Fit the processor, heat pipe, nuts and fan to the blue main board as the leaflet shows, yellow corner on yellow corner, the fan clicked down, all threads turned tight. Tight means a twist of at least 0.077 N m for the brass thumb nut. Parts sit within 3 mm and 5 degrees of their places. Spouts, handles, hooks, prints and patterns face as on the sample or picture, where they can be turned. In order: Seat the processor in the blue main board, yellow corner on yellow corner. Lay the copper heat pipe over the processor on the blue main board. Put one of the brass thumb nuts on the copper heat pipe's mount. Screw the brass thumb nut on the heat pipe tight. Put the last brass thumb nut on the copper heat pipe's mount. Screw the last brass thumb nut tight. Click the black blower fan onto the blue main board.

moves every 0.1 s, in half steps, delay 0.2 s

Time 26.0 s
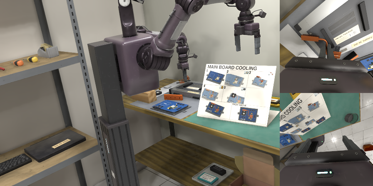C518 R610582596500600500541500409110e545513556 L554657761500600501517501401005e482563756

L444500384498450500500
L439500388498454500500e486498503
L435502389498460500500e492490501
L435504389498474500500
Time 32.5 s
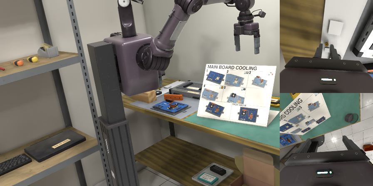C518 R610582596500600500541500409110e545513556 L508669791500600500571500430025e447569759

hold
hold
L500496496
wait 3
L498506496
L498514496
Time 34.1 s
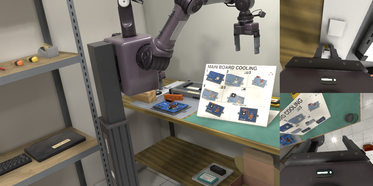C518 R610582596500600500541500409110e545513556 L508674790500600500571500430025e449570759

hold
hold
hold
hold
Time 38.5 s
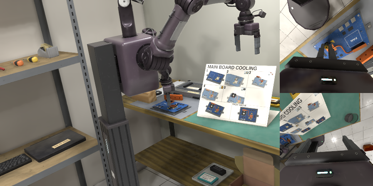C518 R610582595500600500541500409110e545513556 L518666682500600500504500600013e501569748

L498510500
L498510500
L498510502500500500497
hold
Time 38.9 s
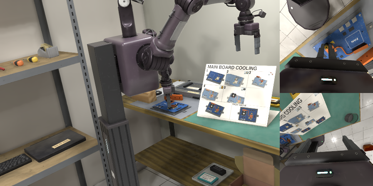C518 R610582595500600500541500409110e545513556 L518668683500600500504500600013e501570747

hold
hold
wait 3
L498502498500548500500
L498502498500596500500e508486495
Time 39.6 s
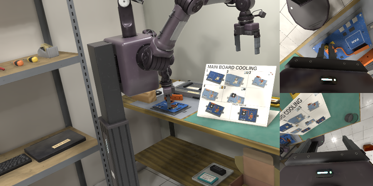C518 R610582595500600500541500409110e545513556 L518669683500600500504500600013e501571748

L500502498498612500500
L500502498500614500500
L500502498500614500500e511482491
L500502498500614500500
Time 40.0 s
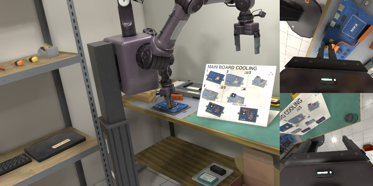C518 R610582596500600500541500409110e545512556 L518669683500600500572500569013e502568747

L500500498500614500500
L500500498500616498500e506482494
L500500498498616498500
L500500498500614500500e511478489
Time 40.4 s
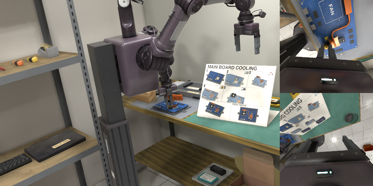C518 R610582596500600500541500409110e545513556 L518669683500600500600500490013e504564745

L500500498500614500500
L502500498500614500500
L502500498500614498500
L502500498498612498500e498500500
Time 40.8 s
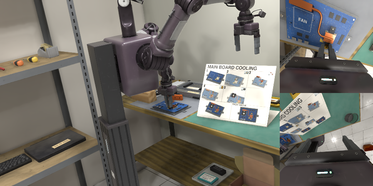C518 R610582596500600500541500409110e545513556 L518669683500600500566501425013e505560743

L502500498498612500500
L500500496500614500500e502498500
L500500496500614498500e500508502
L500500496498614498500
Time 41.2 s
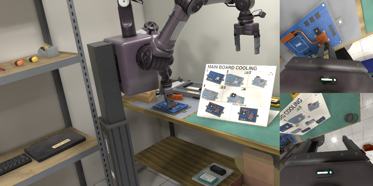C518 R610582596500600500541500409110e545513556 L518669683499600500476500403013e506559743

L500500496498614500500
L500500496500614500500e500506502
L500500496500614500500
L500500496498614500500e500498500
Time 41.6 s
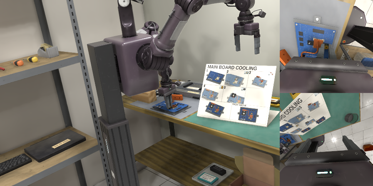C518 R610582596500600500541500409110e545513556 L518669683500600500416500445013e506559743

L500500496498612500500e496506506
L500500496498612500508
L500500496500614500500
L498500496500608500500
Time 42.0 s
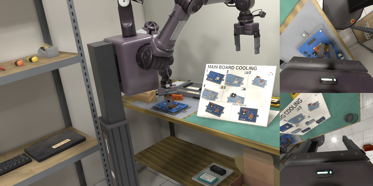C518 R610582596500600500541500409110e545513556 L518669683500600500407500537013e506559743

L498500498500566500500
L498498502498522500500
hold
hold
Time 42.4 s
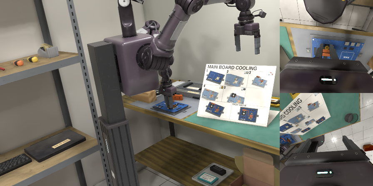C518 R610582595500600500541500409110e545513556 L518669682500600500437500578021e506557742

hold
hold
hold
hold
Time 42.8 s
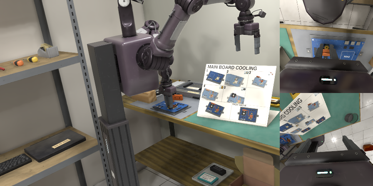C518 R610582595500600500541500409110e545513556 L518669682500600500437500578021e506557742

hold
L496502502
hold
hold
hold
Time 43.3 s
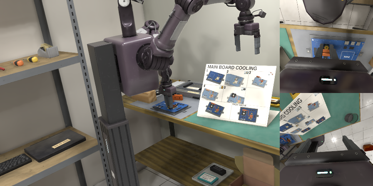C518 R610582595500600500541500409110e545513556 L518670683500600500437500578021e506557742

L498498500500452498500
L498498502500402500500
L498498502500384500500
L498498502500382500500e491518509
L498498502500382500500
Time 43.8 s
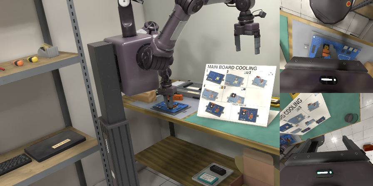C518 R610582595500600500541500409110e545513556 L518669683500600500409500541021e504561744

L498500500500382500500
L498500500500382500500
L498500500500382500500e496516504
L498498500500382498500
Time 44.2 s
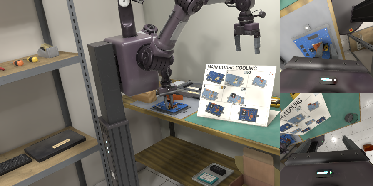C518 R610582595500600500541500409110e545513556 L518669683500600500411500455021e502565746

L498498500500382498500
L498500500500382500500
Re504498506 L498500500500382500500e496514504
L498500500500382500500
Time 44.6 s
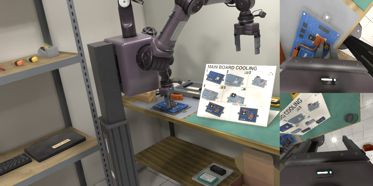C518 R610582595500600500541500409110e545513556 L518669683500600500490500400021e501569747

L498500500500382500500
L498500500500382500500e496514506
L498498500500382500500
L498498502500380500500
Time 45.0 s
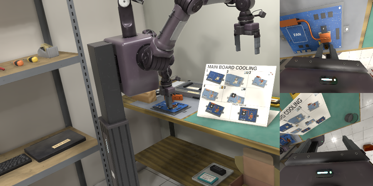C518 R610582595500600500541500409110e545513556 L518669683500600500571500430021e500572748

L496500500500382500500e500500502
L498500500500382500500e506486498
L498498500500382500490
L498498500500382500500
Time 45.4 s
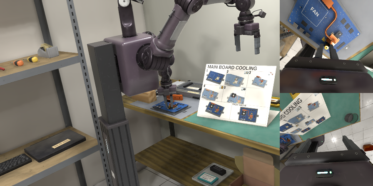C518 R610582596500600500541500409110e545513556 L518669683500600500599500512021e499573748

L498500500500398500500e502498498
L498500500500480500500e513472493
L498500500500570500496
L498500500500610498500e508480495
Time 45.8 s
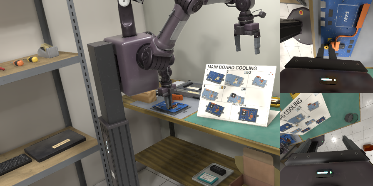C518 R610582596500600500541500409110e545513556 L518669683500600500576500565014e500572748

L498500500500618498496
L498500500500618500500e502498498
L498500500500618500500
L498500500500618500500e509486493
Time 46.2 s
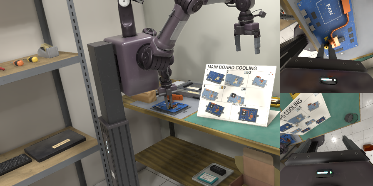C518 R610582596500600500541500409110e545513556 L518669683500600500600500496014e501569747

L498500500500618500500
L498500500500620500500
L498500502500618498500e504482494
L496500502500618498500
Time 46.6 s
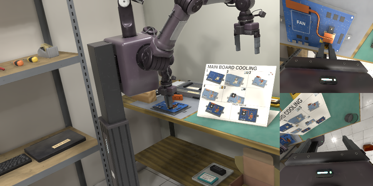C518 R610582595500600500541500409110e545513556 L518669683500600500550500413014e502566746

L496500502500618500500
L496500502502618500500e513478487
L496500502502618500500
L498500502502618500500e504492496
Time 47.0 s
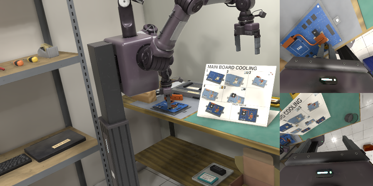C518 R610582595500600500541500409110e545513556 L518669683500600500464500407014e504561744

L498500502500618500500
L498500502500618500500e498506502
L498500502502618500500
L498500502500618500500e502498496
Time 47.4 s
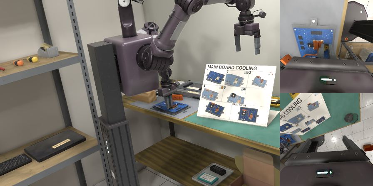C518 R610582595500600500541500409110e545513556 L518669683500600500409500459014e505560744

L498500502500618500510e496508504
L498500502500618500508
L498500502500610500500
L498498502502570500500
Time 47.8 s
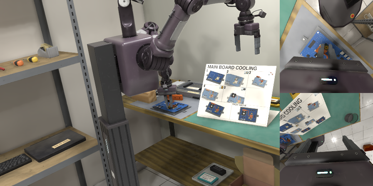C518 R610582595500600500541500409110e545513556 L518669683500600500411500545014e504560744

hold
L498500500500504498500
L498500500
hold
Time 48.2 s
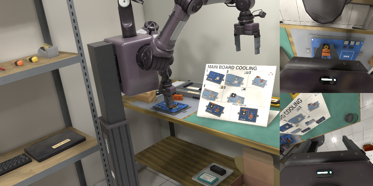C518 R610582595500600500541500409110e545513556 L518669683500600500438500578024e505559743

hold
hold
hold
L498500500500450500500
L498500500500400500500
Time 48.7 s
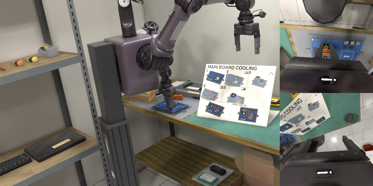C518 R610582595500600500541500409110e545513556 L518669683500600500437500578022e505559743

L498500502498384500500
L498498502498382500500
L498498500500382500500e493516508
L498500500500382500500
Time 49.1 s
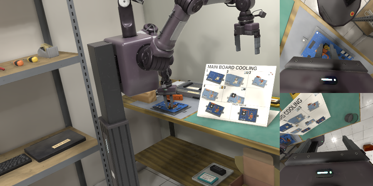C518 R610582595500600500541500409110e545513556 L518669683500600500400500508022e503564746

L498500500500382500500
L498500500500382500500
L498500500500382500500e496514504
L498498500500382500500
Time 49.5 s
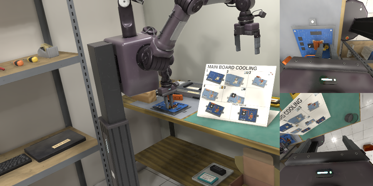C518 R610582595500600500541500409110e545513556 L518669683500600500431500428022e501568747

L498498500500382500500
L498500500500382500500
L498500500500382500500e496512502
L498500500500382498500
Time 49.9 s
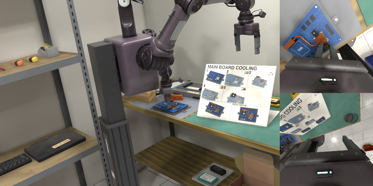C518 R610582595500600500541500409110e545513556 L518669683500600500524500403022e500571748

L498498500500382500500
L496498500500382500500
L498500500500382500500e506490498
L498500500500382500500
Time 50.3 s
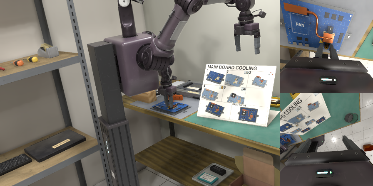C518 R610582596500600500541500409110e545513556 L517669683500600500591500458022e498575749

L498498500500382500500e500500502
L496500500500382500489e500504500
L498500500500382500500e506492498
L498500500500398500500
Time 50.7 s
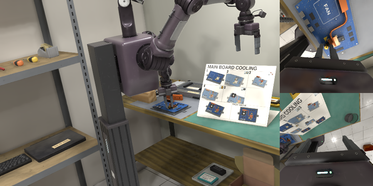C518 R610582595500600500541500409110e545513556 L518669683500600500594500534022e499574749

L498498500500480500500e502494500
L498498500500570500500
L498498500500610500500
L498498500500618500500e508480495
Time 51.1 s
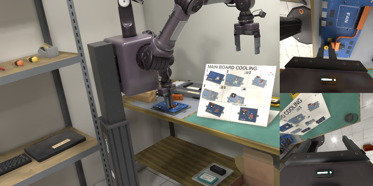C518 R610582596500600500541500409110e545513556 L518669683500600500592500539014e500572748

L498498500500618500496
L498498500500618500500
L498498500500618500500
L496498500500620500500
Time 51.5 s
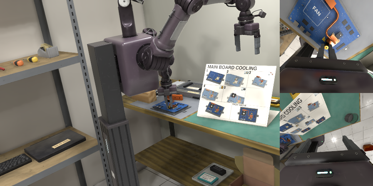C518 R610582596500600500541500409110e545513556 L518669683500600500593500463014e501568747

L496498500500620500500
L496498500500618500500
L496498500500618500500
L496498502500618500500e507478492
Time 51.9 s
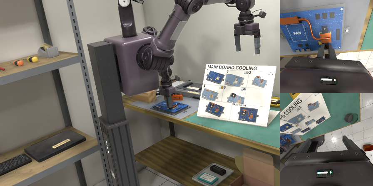C518 R610582595500600500541500409110e545513556 L518669683500600500519500402014e502566746

L496498502500618500500
L496498502502618500500
L496498502502618500500
L496498502500618500500
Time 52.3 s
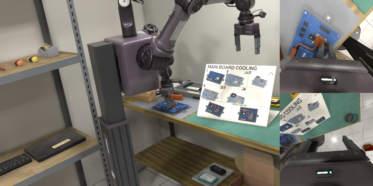C518 R610582595500600500541500409110e545513556 L518669683500600500435500424014e504562744

L496498502500618500500
L496498502500618500500e500498498
L498498504502618500500e496510506
L498498504502618500510
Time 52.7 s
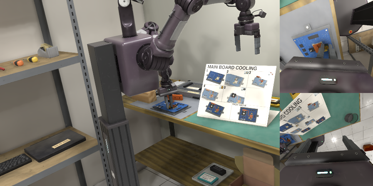C518 R610582595500600500541500409110e545513556 L518669682500600500400500503014e505560743

L498498504500618500508
L498498504500610500500e507476488
L498498502502568500500
L500498502502524498500
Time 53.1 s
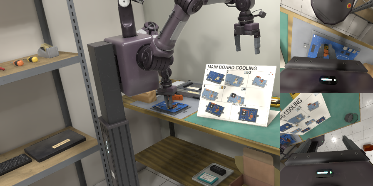C518 R610582595500600500541500409110e545513556 L517669683500600500434500575022e505558743

hold
hold
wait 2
L498500500498450500500
L498500500498402500500
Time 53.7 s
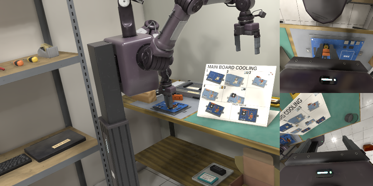C518 R610582596500600500541500409110e545513556 L518669683500600500437500578022e506557742

L498500500500384500500
L498498500500382500500
L498498500500382500500e493516508
L498500500500382500500
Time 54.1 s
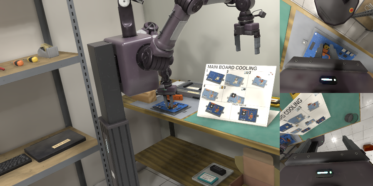C518 R610582596500600500541500409110e545513556 L518669683500600500400500508022e504562745

L498500500500382500500
L498500500500382500500
L498498500500382498500e494518506
L498498500500380498500
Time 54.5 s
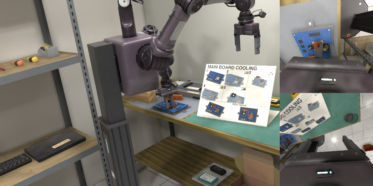C518 R610582595500600500541500409110e545513556 L518669683500600500431500428022e502566746

L498500500500382500500e496514504
L498500500500382500500
L498500500500382500500
Re504500506 L496500500500382500500e492516505
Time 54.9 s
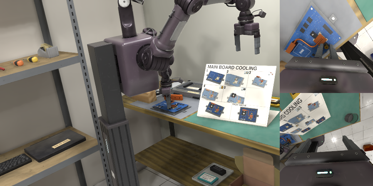C518 R610582595500600500541500409110e545513556 L518669683500600500513500401022e501570747

L498498502500382498500
L498498500500382498500
L496500500500382500500e496514504
L498500500500382500500e504496500
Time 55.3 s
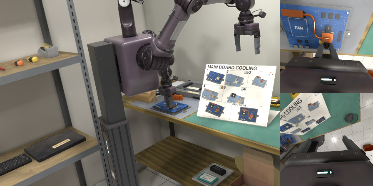C518 R610582596500600500541500409110e545513556 L518669683500600500585500448022e499574748

L498498500500382500500e506486498
L498498500500382500489
L498500500500382500500
L498500500498398500500e498496500
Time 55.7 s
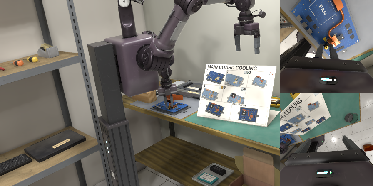C518 R610582595500600500541500409110e545512556 L518669683500600500594500534022e500573748

L498500500500480500500e511472493
Re506502504 L498498500500568500500
L498498500500610500500e508480495
L498498500500620500497
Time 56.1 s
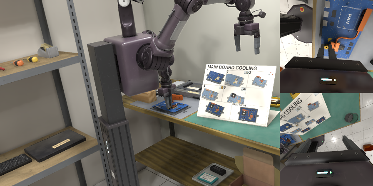C518 R610582596500600500541500409110e545512556 L518669683500600500587500550013e500571748

L498498500500620500500
L498498500500618500500
L498498500500618498500
L498498500500618498500
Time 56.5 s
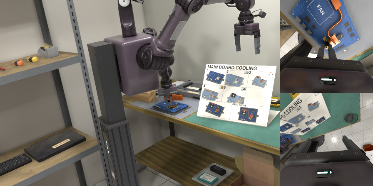C518 R610582596500600500541500409110e545513556 L518669683500600500593500463013e502568747

L498498500500618500500
L496498500500618500500e507480492
L496498502500618500500
L496498502500618500500
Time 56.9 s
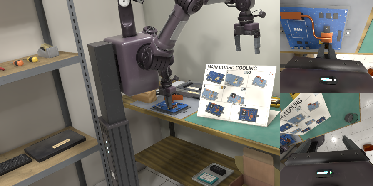C518 R610582596500600500541500409110e545513556 L518669683500600500530500405013e503564746

L496498502502620500500e509476493
L496498502502618500500
L496498502500618500500
L498498502500618500500e500492498
